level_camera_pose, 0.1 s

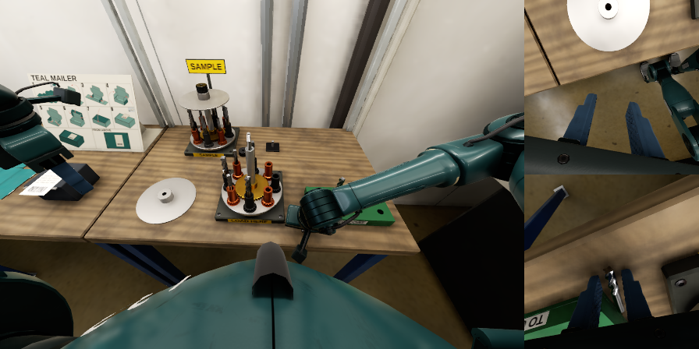R 122 470 244, 7 94 33, -97 0 22, 25. L -359 255 225, 1 100 0, 85 0 -53, 36. Base. Camera 486, 0 72 69, 100 0 0
R530617311507594533403500522025 L410564306501600500585500447036 B500500500

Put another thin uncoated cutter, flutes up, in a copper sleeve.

R530617311507594533403500522002
